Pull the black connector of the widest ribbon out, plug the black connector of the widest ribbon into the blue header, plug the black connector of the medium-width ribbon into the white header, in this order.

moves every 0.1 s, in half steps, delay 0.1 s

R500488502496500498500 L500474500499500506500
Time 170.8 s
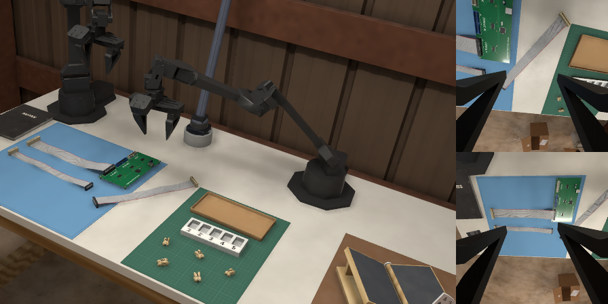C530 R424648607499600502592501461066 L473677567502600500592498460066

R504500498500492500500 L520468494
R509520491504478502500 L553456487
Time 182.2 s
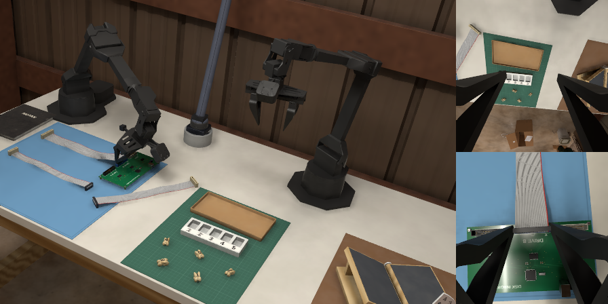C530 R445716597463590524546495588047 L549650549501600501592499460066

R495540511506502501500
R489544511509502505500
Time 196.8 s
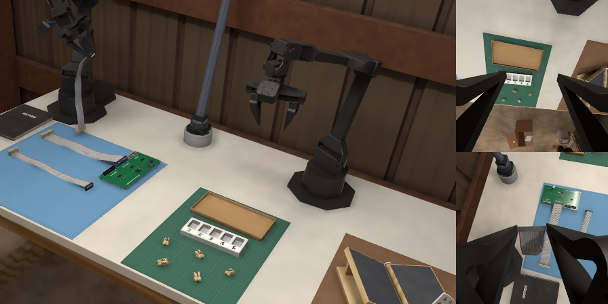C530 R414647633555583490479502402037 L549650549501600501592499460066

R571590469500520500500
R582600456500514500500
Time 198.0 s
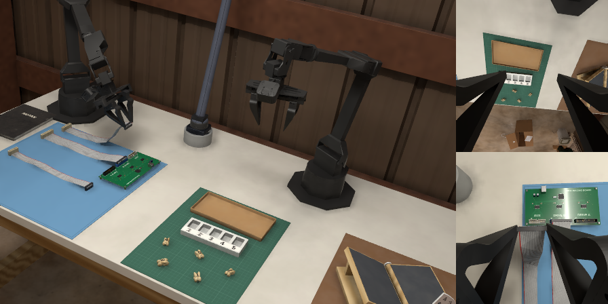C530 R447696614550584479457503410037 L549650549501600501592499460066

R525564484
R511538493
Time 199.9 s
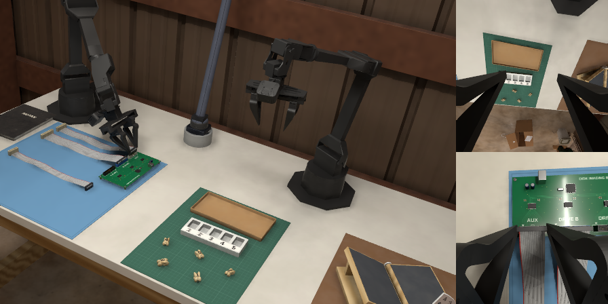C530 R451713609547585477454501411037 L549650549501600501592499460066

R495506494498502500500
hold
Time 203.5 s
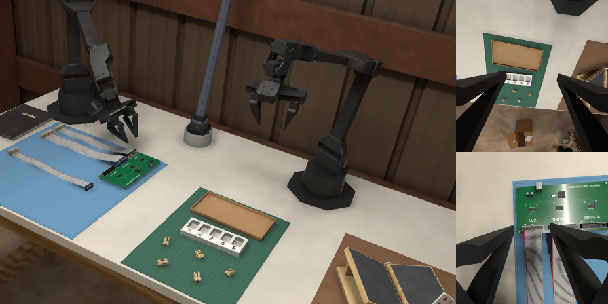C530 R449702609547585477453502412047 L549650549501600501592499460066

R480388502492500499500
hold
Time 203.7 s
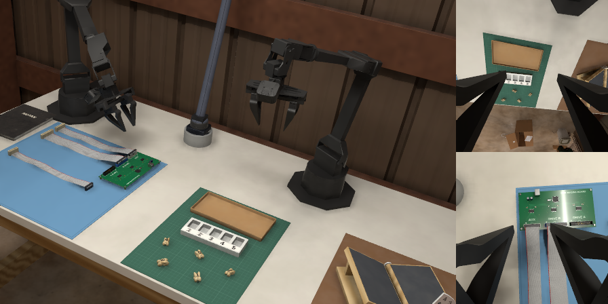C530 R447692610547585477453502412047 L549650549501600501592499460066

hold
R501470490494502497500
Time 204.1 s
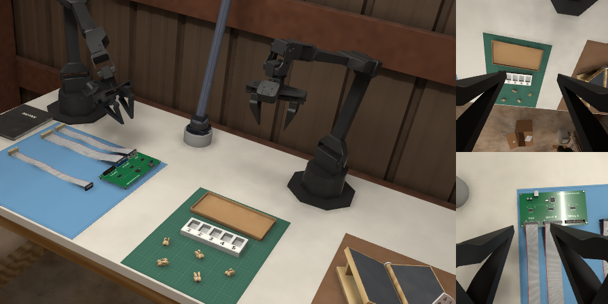C530 R446689611546586477454501411047 L549650549501600501592499460066

hold
hold
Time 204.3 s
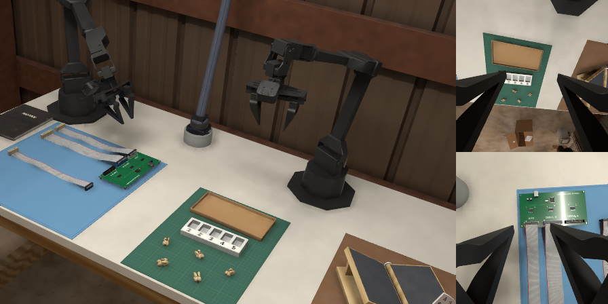C530 R446688611546586477454501411047 L549650549501600501592499460066

hold
hold
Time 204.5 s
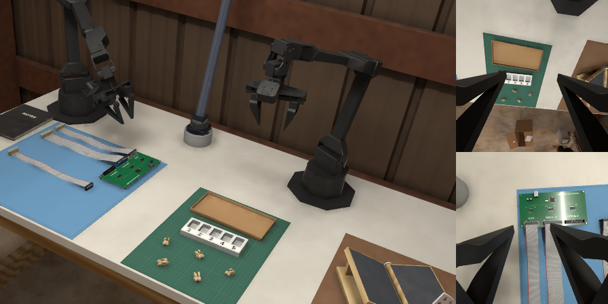C530 R446688611546586477454501411047 L549650549501600501592499460066

hold
hold
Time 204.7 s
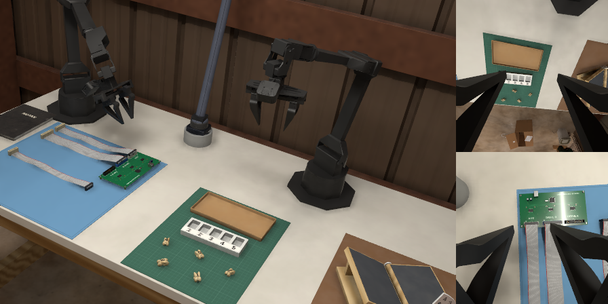C530 R446688611546586477454501411047 L549650549501600501592499460066

done
